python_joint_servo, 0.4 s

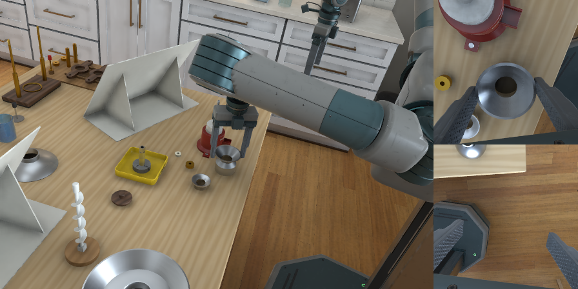R joints -19 126 19 131 115 -66 48, 419 -369 258, 0 0 -100, 0 -100 0, 128. L joints 104 19 -122 111 -86 60 34, 528 61 69, 0 0 -100, -80 -60 1, 87. Torso joints 652. Base. Camera 218 970 791, 29 -76 -59, -88 -45 14
right.servo_j([-0.327, 2.201, 0.327, 2.290, 2.002, -1.145, 0.834])
right.gripper.move(0.128)
left.servo_j([1.822, 0.336, -2.123, 1.934, -1.498, 1.050, 0.590])
left.gripper.move(0.087)
torso.move(0.652)
base.move(0.000, 0.000, 0.000)

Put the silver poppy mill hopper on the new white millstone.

right.servo_j([-0.325, 2.200, 0.326, 2.291, 2.002, -1.146, 0.834])
left.servo_j([1.907, 0.349, -2.076, 1.946, -1.396, 1.106, 0.510])
left.gripper.move(0.077)
